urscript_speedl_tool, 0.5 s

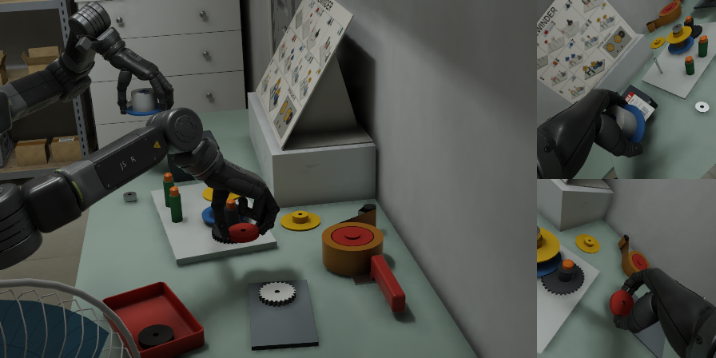R -68 584 1143, 0 100 0, 96 0 28, 47, tips 15 14 125, 24 76 125, 6 76 125, -10 42 56, -22 42 51. L -306 518 1627, 0 100 0, -99 0 12, 80, tips 15 -1 125, 22 -94 126, 4 -98 126, -12 -95 122, -27 -90 109. Base. Camera 1537, -2 40 92, 100 4 0

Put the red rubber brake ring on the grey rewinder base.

speedl(in_tool([0.228, 0.005, -0.069, 0.00, -0.01, -0.01]), a=5) # right
rq_move(171) # right
set_thumb([0.000, 0.000, 0.000]) # right
set_index([0.000, 0.000, 0.000]) # right
set_middle([0.000, 0.000, 0.000]) # right
set_ring([0.000, 0.000, 0.000]) # right
set_little([0.000, 0.000, 0.000]) # right
speedl(in_tool([-0.001, 0.000, 0.000, 0.00, 0.00, 0.00]), a=5) # left
rq_move(80) # left
set_thumb([0.000, 0.000, 0.000]) # left
set_index([0.000, 0.000, 0.000]) # left
set_middle([0.000, 0.000, 0.000]) # left
set_ring([0.000, 0.000, 0.000]) # left
set_little([0.000, 0.000, 0.000]) # left
set_base([0.000, 0.000, 0.000])
